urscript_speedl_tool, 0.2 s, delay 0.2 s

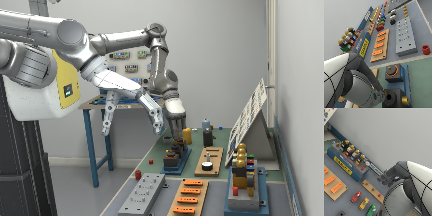R -91 229 760, 0 100 0, 100 0 -8, 104, tips 9 -10 133, 25 112 135, 7 113 135, -11 113 131. L 18 427 1266, 1 100 0, -28 0 96, 0, tips 17 -42 134, 17 -60 135, 7 -49 68, -11 -47 60. Base. Camera 535, -2 24 97, 100 8 0

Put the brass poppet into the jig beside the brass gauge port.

speedl(in_tool([0.000, 0.000, 0.000, 0.00, 0.00, 0.00]), a=5) # right
rq_move(0) # right
set_thumb([0.000, 0.000, 0.000]) # right
set_index([0.000, 0.000, 0.000]) # right
set_middle([0.000, 0.000, 0.000]) # right
set_ring([0.000, 0.000, 0.000]) # right
speedl(in_tool([-0.002, 0.000, 0.000, -0.01, 0.01, 0.02]), a=5) # left
rq_move(255) # left
set_thumb([0.000, 0.000, 0.000]) # left
set_index([0.000, 0.000, 0.000]) # left
set_middle([0.000, 0.000, 0.000]) # left
set_ring([0.000, 0.000, 0.000]) # left
set_base([0.000, 0.000, 0.00])
